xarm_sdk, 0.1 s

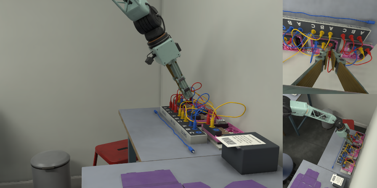R 964 486 126, 50 0 -87, 0 100 0, 10. Base. Camera 550 -660 385, 19 96 -21, 98 -19 0
arm.set_servo_cartesian([964.2, 485.9, 125.5, 179.7, 29.9, 179.7])
arm.set_gripper_position(49)
base.move(0.0, 0.0, 0.0)

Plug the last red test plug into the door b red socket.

arm.set_servo_cartesian([964.2, 485.9, 115.5, 179.7, 29.8, 179.7])
arm.set_gripper_position(0)
